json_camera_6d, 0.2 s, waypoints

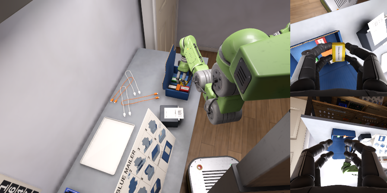R 626 -263 1117, -68 40 62, -8 79 -60, 28, tips 18 -22 146, 18 22 146, -18 22 146, -18 -22 146. L 247 -94 1176, 3 80 60, -63 48 -61, 29, tips 18 22 146, 18 -22 146, -18 -22 146, -18 22 146. Base. Camera 1036, -9 -61 -79
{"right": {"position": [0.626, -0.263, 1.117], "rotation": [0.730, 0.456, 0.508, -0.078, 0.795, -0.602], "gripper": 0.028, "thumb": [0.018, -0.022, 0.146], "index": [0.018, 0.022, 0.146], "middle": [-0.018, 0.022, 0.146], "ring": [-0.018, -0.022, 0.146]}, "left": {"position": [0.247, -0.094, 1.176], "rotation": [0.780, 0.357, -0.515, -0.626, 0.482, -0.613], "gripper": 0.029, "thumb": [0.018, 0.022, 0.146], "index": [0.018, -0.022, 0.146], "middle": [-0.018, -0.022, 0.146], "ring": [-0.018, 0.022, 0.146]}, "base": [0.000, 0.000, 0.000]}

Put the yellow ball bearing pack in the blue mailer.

{"right": {"position": [0.625, -0.263, 1.117], "rotation": [0.731, 0.458, 0.506, -0.078, 0.793, -0.605], "gripper": 0.028, "thumb": [0.019, -0.022, 0.146], "index": [0.018, 0.023, 0.146], "middle": [-0.018, 0.022, 0.146], "ring": [-0.018, -0.022, 0.147]}, "left": {"position": [0.285, -0.140, 1.253], "rotation": [0.898, 0.210, -0.387, -0.427, 0.635, -0.644], "gripper": 0.014, "thumb": [0.018, 0.008, 0.140], "index": [0.018, 0.001, 0.137], "middle": [-0.018, 0.001, 0.136], "ring": [-0.018, -0.001, 0.137]}, "base": [0.000, 0.001, -0.001]}
